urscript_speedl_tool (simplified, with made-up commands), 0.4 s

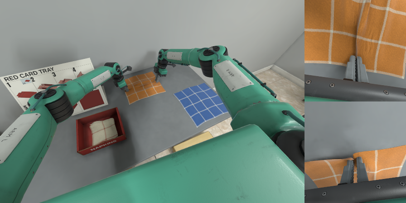R 37 643 692, -24 97 -11, 41 0 -91, 8. L -183 643 595, 24 97 10, 42 0 -91, 2. Base. Head -19 53. Camera 1518, 0 80 60, 100 0 0

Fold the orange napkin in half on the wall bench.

right: speedl(in_tool([-0.002, 0.001, -0.006, 0.00, -0.01, 0.00]), a=5)
right: rq_move(243)
left: speedl(in_tool([0.001, 0.000, -0.006, 0.00, 0.00, 0.00]), a=5)
left: rq_move(244)
set_base([0.000, 0.000, 0.000])
set_head([0.00, 0.00])
